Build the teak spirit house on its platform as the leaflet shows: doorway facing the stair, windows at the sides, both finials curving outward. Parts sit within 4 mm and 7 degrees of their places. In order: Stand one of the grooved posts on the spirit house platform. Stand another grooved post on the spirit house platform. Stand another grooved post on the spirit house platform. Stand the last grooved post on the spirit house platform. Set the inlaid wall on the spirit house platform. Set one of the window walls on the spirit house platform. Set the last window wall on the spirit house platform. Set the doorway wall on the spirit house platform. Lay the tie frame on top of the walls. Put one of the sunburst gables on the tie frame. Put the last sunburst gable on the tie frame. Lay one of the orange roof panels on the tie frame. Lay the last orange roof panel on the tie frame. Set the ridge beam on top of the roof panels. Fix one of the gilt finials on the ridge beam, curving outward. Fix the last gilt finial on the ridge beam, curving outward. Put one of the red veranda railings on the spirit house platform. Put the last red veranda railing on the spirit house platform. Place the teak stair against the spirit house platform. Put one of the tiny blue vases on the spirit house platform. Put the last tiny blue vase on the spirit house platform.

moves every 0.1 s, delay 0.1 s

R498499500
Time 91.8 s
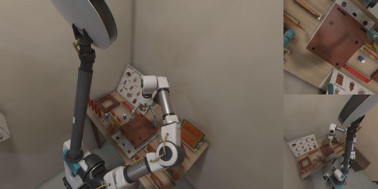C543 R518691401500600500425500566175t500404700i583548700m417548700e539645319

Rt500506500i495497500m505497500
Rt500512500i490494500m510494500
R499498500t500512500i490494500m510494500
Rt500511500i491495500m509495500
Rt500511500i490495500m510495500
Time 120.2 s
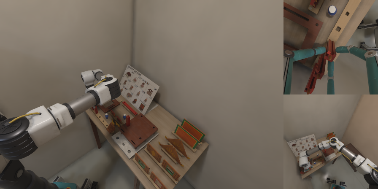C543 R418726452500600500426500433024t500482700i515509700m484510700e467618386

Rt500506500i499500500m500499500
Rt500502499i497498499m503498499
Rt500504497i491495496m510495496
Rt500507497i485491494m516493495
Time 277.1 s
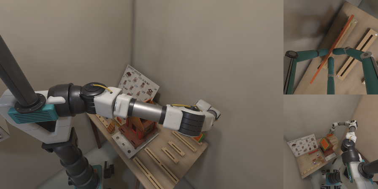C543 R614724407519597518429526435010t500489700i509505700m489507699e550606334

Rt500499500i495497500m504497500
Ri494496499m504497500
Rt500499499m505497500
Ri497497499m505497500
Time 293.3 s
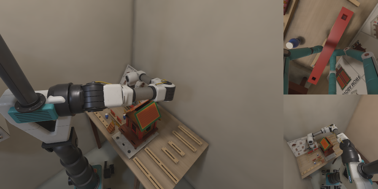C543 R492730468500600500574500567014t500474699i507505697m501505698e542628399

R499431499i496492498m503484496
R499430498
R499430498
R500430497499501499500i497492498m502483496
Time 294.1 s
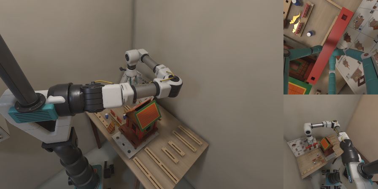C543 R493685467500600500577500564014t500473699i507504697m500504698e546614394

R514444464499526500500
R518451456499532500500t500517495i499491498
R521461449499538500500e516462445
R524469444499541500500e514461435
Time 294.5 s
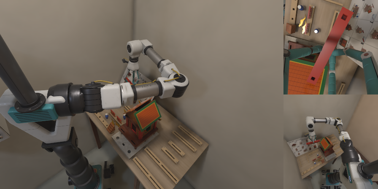C543 R498665453500600501594500533014t500472699i507504697m501504698e550603381

R525478440499544500500m501485496e510457425
R525483438499546500500e505457418
R526487436499547500500e497457414
R526489436500547500500e489461412
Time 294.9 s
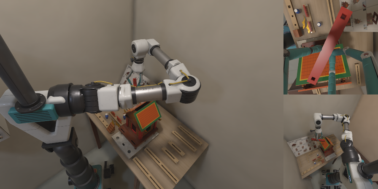C543 R506660435501600500599500488014t500472699i507503697m501504698e552589356

R526491437500547501500e482467412
R524493440500545501500
R519498451499537501500
R513503465499526500500
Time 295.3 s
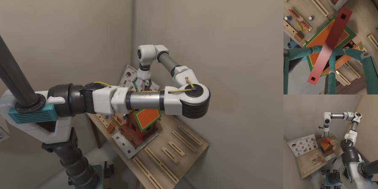C543 R514657414500600501580500439014t500472699i507503697m501504698e544579328

R507504482499515500500
Rt500518495m500486497
hold
hold
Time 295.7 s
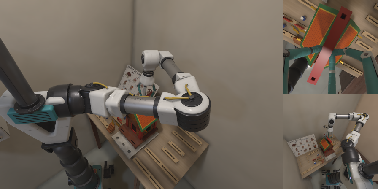C543 R516659407500600500567500426014t500472699i507503697m501504698e542578322

hold
hold
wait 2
R498499501
hold
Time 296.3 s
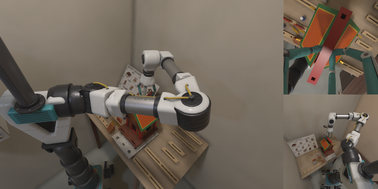C543 R516659408500600500567500426014t500472699i507503697m501504698e542578323

hold
R498499501
hold
hold
R499501498503503500500
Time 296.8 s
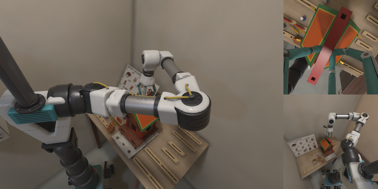C543 R516659408500600500567500426014t500472699i507503697m501504698e542578323

R499502496505505501500
R499504495506506502500
R499504495505506502500
hold
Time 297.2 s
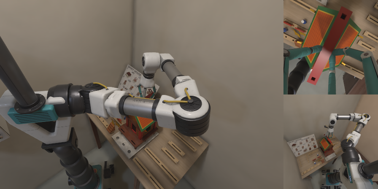C543 R516660407499600506563505422014t500472699i507503697m501504698e540578317

hold
hold
R498499500
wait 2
R499500500
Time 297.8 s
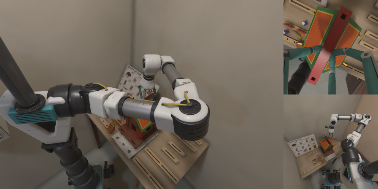C543 R516661407498600507562506421014t500472699i507503697m501504698e539579316

R499502500501501501500
R499504500
R499504500
R498505500500500501500
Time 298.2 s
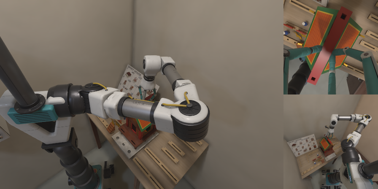C543 R516662407498600508561507421014t500472699i507503697m501504698e539579315

R498505500
R499505500
R499505500
R499505500
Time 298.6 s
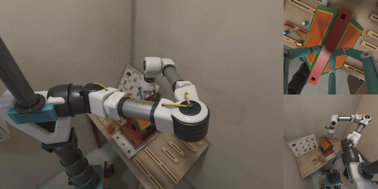C543 R516664407497600507561508421014t500472699i507503697m501504698e539580315

R498505500
R498505500
R498505500
R498505500
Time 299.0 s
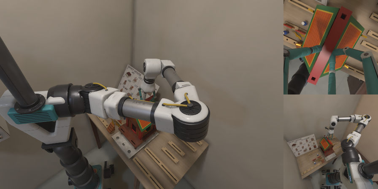C543 R516666407497600507561508421014t500472699i507503697m501504698e539580316

R499506500
hold
R499502501
R499499500
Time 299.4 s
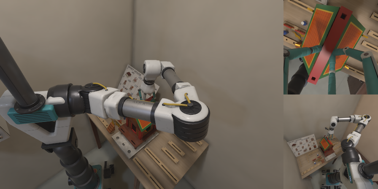C543 R516668406497600507561508421014t500472699i507503697m501504698e539580316

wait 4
R499499501
Rt500510497i499495499m501494498
Rt500501500i500499500m500499500
Rt500499500i501500500m499500500
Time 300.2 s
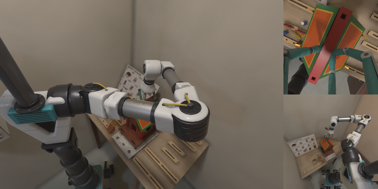C543 R516667407497600507561508421015t500472699i507504697m501504698e539580316

Rt500499500i502501500m498501500
Rt500499500i502501500m498501500
Rt500498500i502501500m498501500
Rt500492500i511507501m487505501
Rt500491500i514508502m481507501
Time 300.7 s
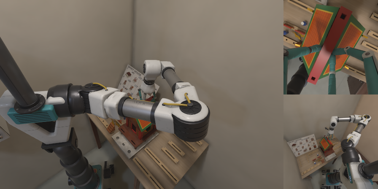C543 R516668407497600507561508421020t500469699i510505697m498506698e539580316

Rt500495500i513508502m479508501
Rt500501500
R498496500t500504500
R498490500t500504500
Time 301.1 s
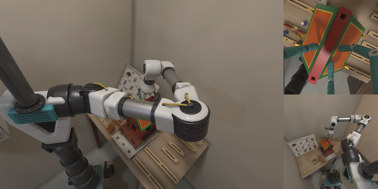C543 R516667407497600507561508421050t500463699i524514699m476514699e539580316

R498484500t500504500i501501500
R498482500t500504500
R498485500t500504500
Rt500503500
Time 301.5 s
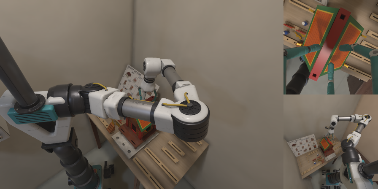C543 R516662407497600508561508421047t500469699i525515699m475515699e539579315

R499495500
hold
hold
hold
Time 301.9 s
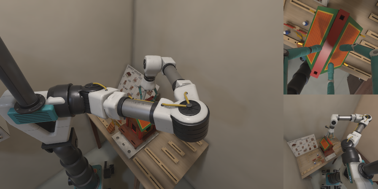C543 R516661406497600507561508421046t500470699i526515699m475515699e538579315

R498491501t500502500i499499500m501499500
R498483501t500505500i496498500m504498500
R498478501
R498479500t500504500i496498500m504498500
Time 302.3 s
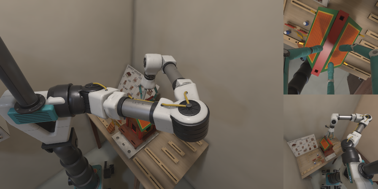C543 R516658407497600507561508421039t500474699i523513699m478513699e538578315

R498485500t500500501i500500501m500499500
Rt500504499i495497499m505497499
Rt500502500i498499500m501499500
Rt500504499i495497499m504498499
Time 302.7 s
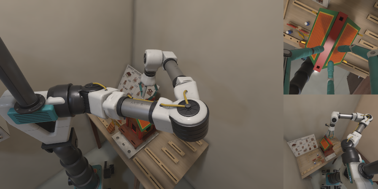C543 R516654407497600507561508421031t500478699i519511699m481511699e537577314

Rt500508498i491494497m509495497
Rt500502500i498499500m502499500
Rt500498501i503502501m497502501 B500502504
B502507514
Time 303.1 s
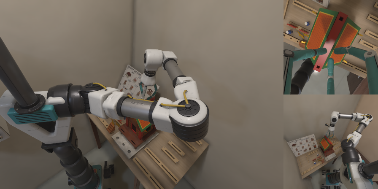C543 R516654407497600507561508421024t500481699i516509699m484509698e537577315

Rm497502501 B504514529
B505521544
B506528556
B507532565
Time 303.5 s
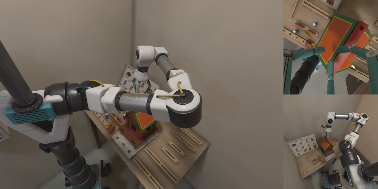C543 R496654422495600507572508431031t500479699i519511699m481511699e531577331

B508534570
B508534572
B508533570
B507530564
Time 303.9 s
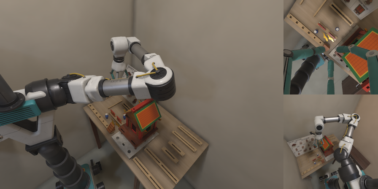C543 R465654436495600506584507446031t500479699i519511699m481511699e516577357

B506526555
B505520543
B503513528
B501505512
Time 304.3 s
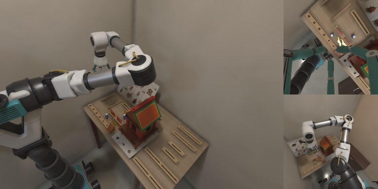C543 R442654444494600505590507457031t500479699i519511699m481511699e504577371

hold
R503500500
hold
hold
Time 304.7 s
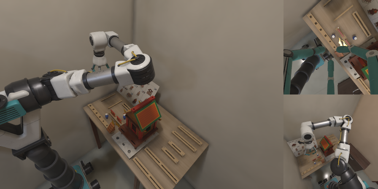C543 R444654444493600505590508457031t500479699i519511699m481511699e504577372

hold
hold
hold
hold
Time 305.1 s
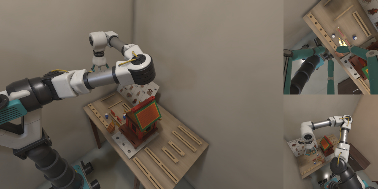C543 R443654444494600505590508457031t500479699i519511699m481511699e504577371

hold
hold
R501509497500504500500
R503520495499508499500
R506539493498513499500
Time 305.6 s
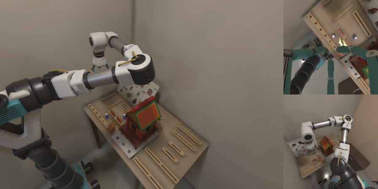C543 R444657443494600505589508454031t500479699i519511699m481511699e504577370

R507554492498515499500
R507565491498516499500e502506507
R508568491499516498500e502508513
R508569491499515498500e503510518
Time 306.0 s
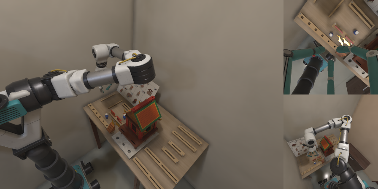C543 R447677440496600503579505439031t500479699i519511699m481511699e504578373

R507569491499515498500e502512525
R507570491499515498500e503515528
R507570491499515498500
R507570491499515498500
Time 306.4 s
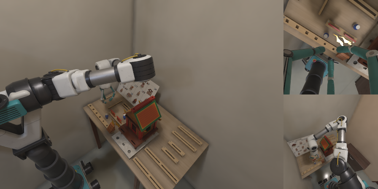C543 R450700438498600502567503426031t500479699i519511699m481511699e505583382

R507569491499515498500e500524537
R507569491500515498500
R507569492500514498500
R506569492500513498500e492532545
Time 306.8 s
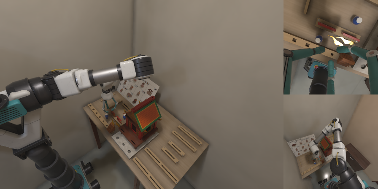C543 R452724435500600501553501415031t500479699i519511699m481511699e505591395

R505567493500511499500e489533545
R503557495500508499500e488528541
R502544497e487522536
R500526498e491514523
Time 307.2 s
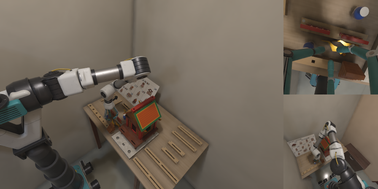C543 R454744433502600501544500410031t500479699i519511699m481511699e502601409

hold
hold
hold
hold
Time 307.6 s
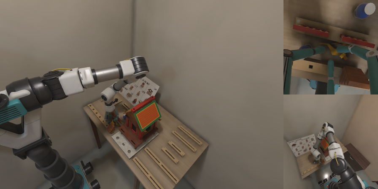C543 R454748433502600501544500410031t500479699i519511699m481511699e501602412

R499499499
hold
hold
R499500498
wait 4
R499501499
R499503499
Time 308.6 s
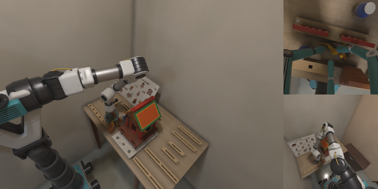C543 R454748433502600501544500410031t500479699i519511699m481511699e501603412

R499505499
R498506499e494501512
R498507500e493501514
R499507499e493502513
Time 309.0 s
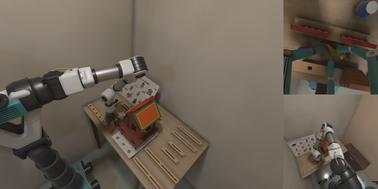C543 R454750433502600501544500410031t500479699i519511699m481511699e499603415

R499507499e494501512
R499506499e494502511
R499506499e493502512
R499506499
